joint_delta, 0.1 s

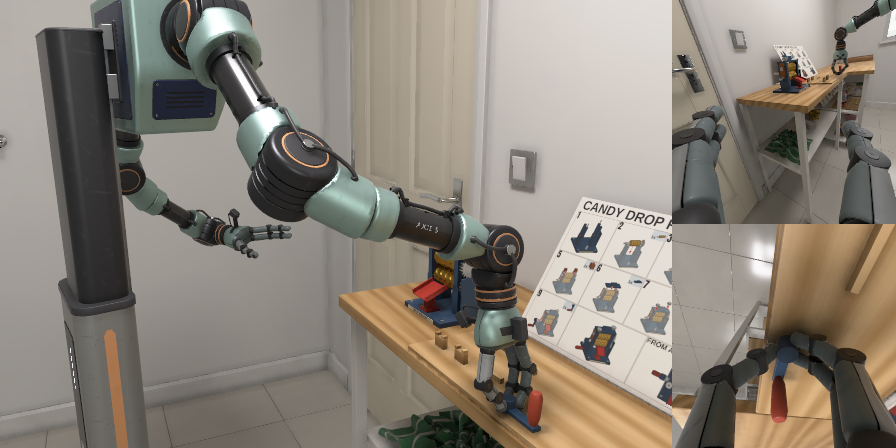R joints -9 51 73 44 -67 -14, 348 -623 876, 1 -17 -98, 100 7 0, 12, tips 0 -14 143, 12 15 145, -12 15 145. L joints -12 24 63 -54 79 132, 374 225 931, 44 -90 -2, -88 -43 -19, 126, tips 0 75 145, 12 -74 147, -12 -74 147. Torso joints 886. Base. Camera -280 -1144 1339, 52 82 -23, 84 -54 -2

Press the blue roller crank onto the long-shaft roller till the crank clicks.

R500500501500500501488t500526485i500477490m500477490 B500500500
